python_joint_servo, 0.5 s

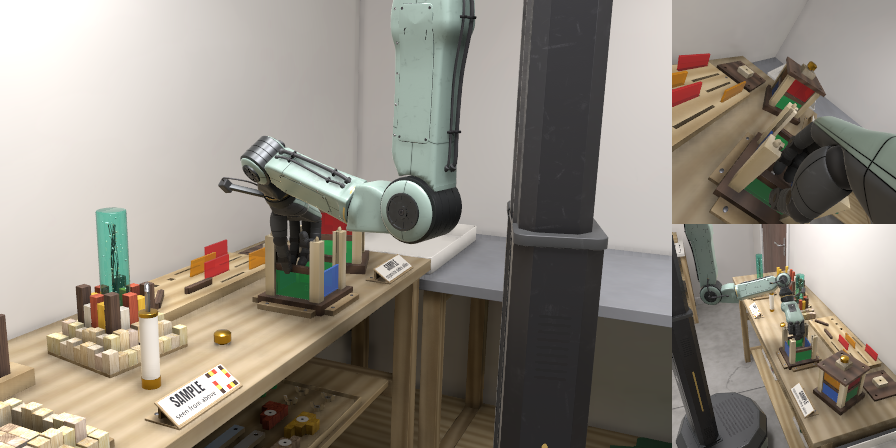R joints 29 -6 110 -38 -92 71, 354 -293 75, -1 -3 -100, -27 -96 3, 19, tips 19 37 149, 31 75 150, 9 75 150, -13 48 79. Torso joints 834. Base. Camera -4 1083 467, 19 -96 -21, -98 -19 1
arm.servo_j([0.508, -0.112, 1.917, -0.659, -1.609, 1.243])
arm.gripper.move(0.019)
arm.move_thumb(0.019, 0.037, 0.149)
arm.move_index(0.031, 0.075, 0.150)
arm.move_middle(0.009, 0.075, 0.150)
arm.move_ring(-0.013, 0.048, 0.079)
torso.move(0.834)
base.move(0.000, 0.000, 0.000)

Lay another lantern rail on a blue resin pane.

arm.servo_j([0.508, -0.076, 2.103, -0.672, -1.768, 1.084])
arm.gripper.move(0.022)
arm.move_thumb(0.019, 0.035, 0.149)
arm.move_index(0.031, 0.077, 0.150)
arm.move_middle(0.009, 0.077, 0.150)
